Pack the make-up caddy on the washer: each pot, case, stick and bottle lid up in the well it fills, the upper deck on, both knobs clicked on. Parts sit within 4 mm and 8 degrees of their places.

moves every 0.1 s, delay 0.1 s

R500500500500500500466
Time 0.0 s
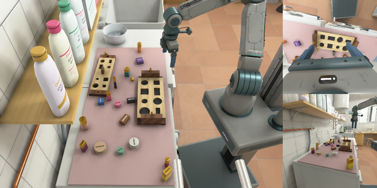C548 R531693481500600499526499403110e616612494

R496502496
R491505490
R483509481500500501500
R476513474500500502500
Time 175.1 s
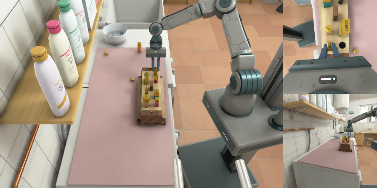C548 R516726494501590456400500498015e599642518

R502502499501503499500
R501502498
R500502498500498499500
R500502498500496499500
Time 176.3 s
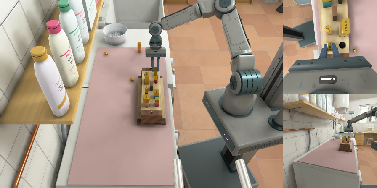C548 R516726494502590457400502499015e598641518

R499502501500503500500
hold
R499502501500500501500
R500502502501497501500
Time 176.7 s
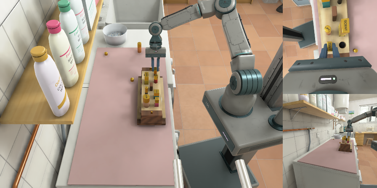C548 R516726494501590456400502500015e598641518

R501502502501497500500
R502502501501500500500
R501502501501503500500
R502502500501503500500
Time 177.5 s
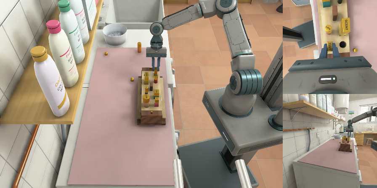C548 R517726494500590456400500500015e599641518

R500500500500500500500
hold
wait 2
R500500500500500500521
hold
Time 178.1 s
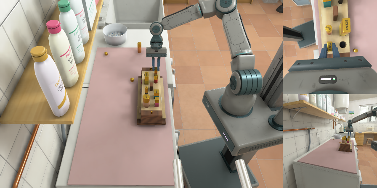C548 R517726494501590456400501499015e599642518

hold
hold
hold
R501494500501500500500
R501486499
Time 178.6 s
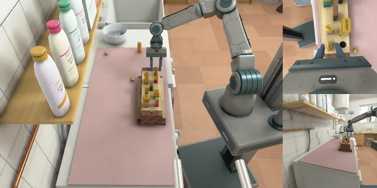C548 R517726494501590456400501499036e599642518

R501474499
R500466499
R500463499
R500466499500500499500
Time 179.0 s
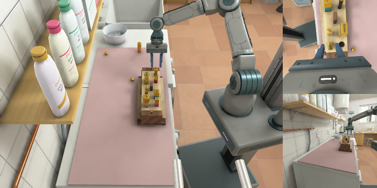C548 R517717494501590457400500499036e601637515

R499475500
R499484500
R500492500
hold
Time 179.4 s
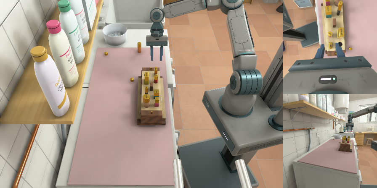C548 R517706494501590457400501499036e602632512

hold
hold
B500500502
B498500508
B494500519
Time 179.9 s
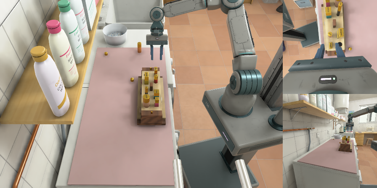C548 R517705494502590457400501499036e602631512

R500500500 B491500531
R500500499 B488500541
B485499551
B482499560
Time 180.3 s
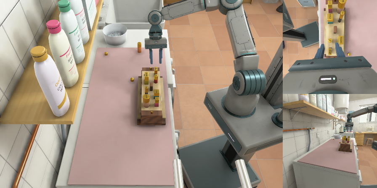C548 R516705484506590457401501490036e600632511

B479499567
B478499572
R500500499 B476498578
B476498582
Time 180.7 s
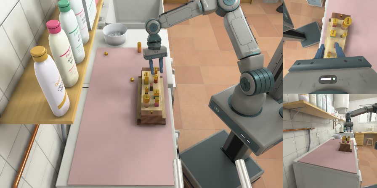C548 R518705464514590459404501471036e595632507

B475498584
B475498583
B475498583
B476498579
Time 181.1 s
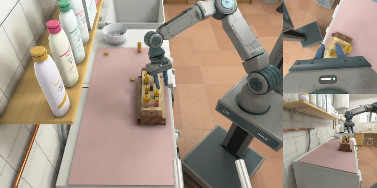C548 R524705440523590464414501449036e589631500

B477498575
B479498569
B481499562
B484499554
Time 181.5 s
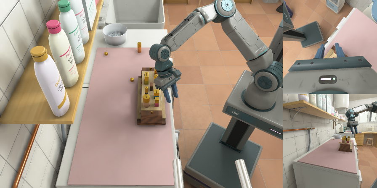C548 R535705422530590469427501432036e586631494

R499500501 B487499545
B490499536
B493499524
B496499512
